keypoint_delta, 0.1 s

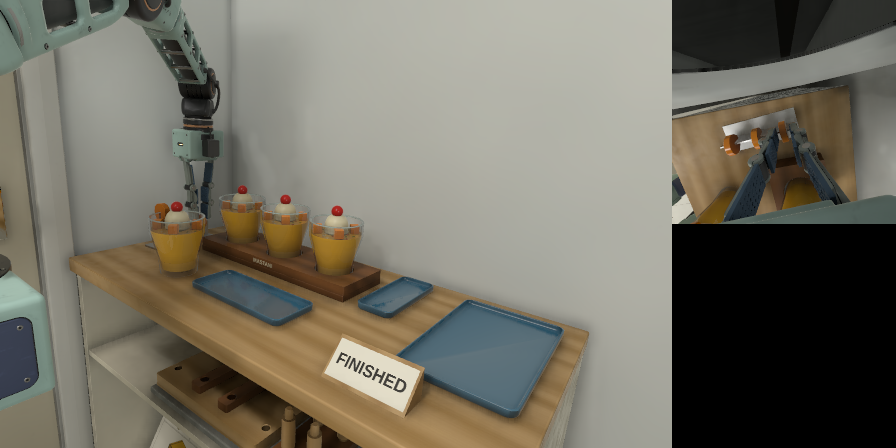R -302 233 965, -1 100 1, 56 0 83, 21. Base. Camera 298, 1 25 97, 100 -6 0

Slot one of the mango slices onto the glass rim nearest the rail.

R500500500507500509494500491
